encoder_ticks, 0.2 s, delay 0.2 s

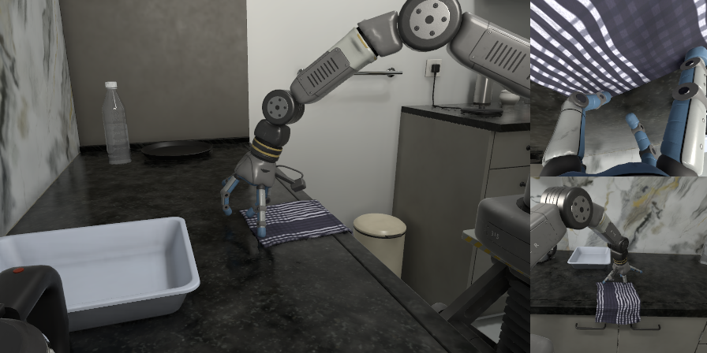R joints 32 54 74 7 30 -52, 505 -289 841, 36 -15 -92, 91 26 31, 34, tips 0 -24 123, 97 0 108, 0 24 123, -96 0 109. Torso joints 184. Camera 636 452 1134, -23 -93 -28, -97 25 -1
2416,2659,2892,2131,2384,1461,34,0,-24,123,97,0,108,0,24,123,-96,0,109,184

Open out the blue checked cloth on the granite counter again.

2384,2754,2709,2090,2462,1527,36,0,-26,124,94,0,111,0,24,123,-96,0,109,184
